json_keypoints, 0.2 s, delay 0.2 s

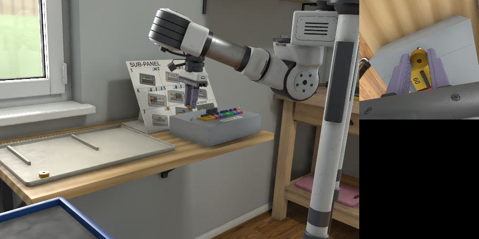R 615 -145 137, 6 1 -100, 88 -47 5, 24. Base. Camera 58 1036 407, 44 -87 -24, -89 -46 4
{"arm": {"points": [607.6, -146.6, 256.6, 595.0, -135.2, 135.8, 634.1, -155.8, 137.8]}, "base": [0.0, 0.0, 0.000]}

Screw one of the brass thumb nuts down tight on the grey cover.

{"arm": {"points": [605.4, -165.8, 240.0, 595.8, -160.0, 120.1, 614.1, -168.2, 119.9]}, "base": [0.1, -0.1, 0.000]}
